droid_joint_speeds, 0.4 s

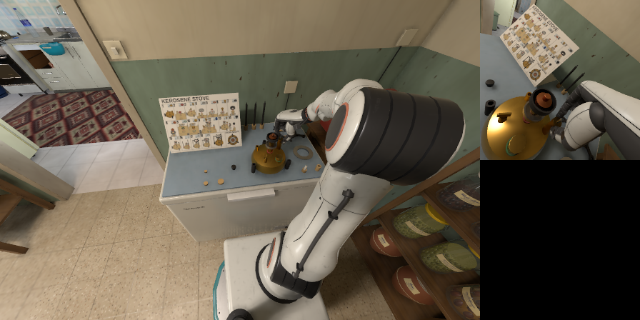R joints 29 9 111 34 51 -98, 591 -149 156, 5 1 -100, 91 41 5, 8, tips 23 45 176, 22 86 177, 10 64 89, -14 61 80, -31 59 73. Torso joints 496. Base. Head -8 50. Camera 15 145 708, 64 -9 -77, -14 -99 0

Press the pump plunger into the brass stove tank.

[0.00, 0.03, 0.01, 0.04, -0.04, -0.03, 1.00, 0.000, 0.000, 0.000, 0.000, 0.000, 0.000, 0.000, 0.000, 0.000, 0.000, 0.000, 0.000, 0.000, 0.000, 0.000, -0.001, 0.000, 0.000, 0.000, 0.00, 0.00]
